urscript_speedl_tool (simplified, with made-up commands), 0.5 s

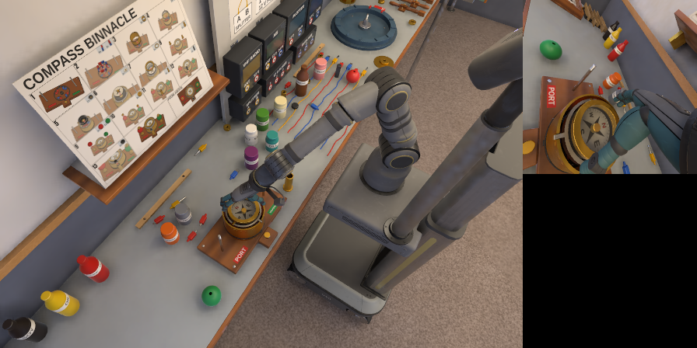R -39 935 475, 4 100 1, -99 4 -12, 81, tips 12 -19 98, 18 100 98, 3 99 100. Base. Camera 1069, 1 85 53, 100 -1 0

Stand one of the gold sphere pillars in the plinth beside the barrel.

speedl(in_tool([0.000, 0.000, -0.007, 0.00, 0.00, 0.00]), a=5)
rq_move(0)
set_thumb([0.000, 0.002, 0.001])
set_index([0.001, -0.005, 0.003])
set_middle([0.000, -0.003, 0.001])
set_base([0.000, 0.000, 0.000])
